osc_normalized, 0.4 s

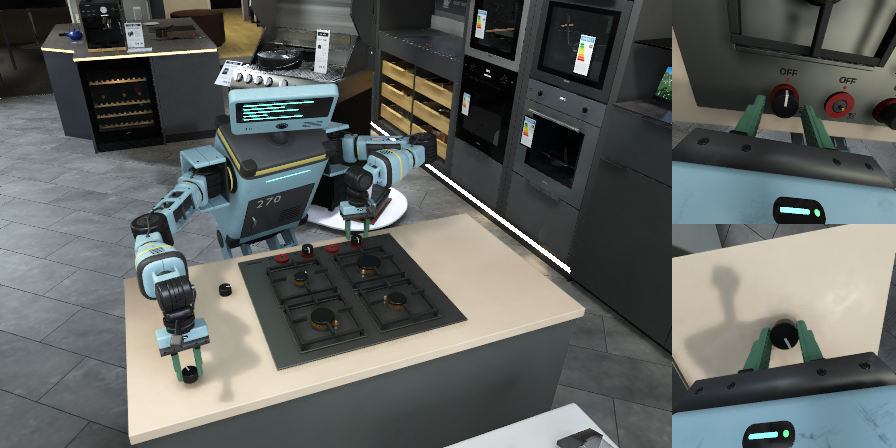R 644 -548 901, 19 -4 -98, -15 -99 1, 35. L 369 144 916, 0 -1 -100, -33 -95 1, 51. Base. Camera 1586 -764 1812, -72 49 -49, 56 83 0

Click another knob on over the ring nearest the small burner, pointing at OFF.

[-0.184, 0.232, 0.131, 0.003, 0.006, 0.378, 0.54, -0.016, 0.334, 0.210, 0.005, 0.011, 0.351, 0.07, 0.000, 0.000, 0.000]
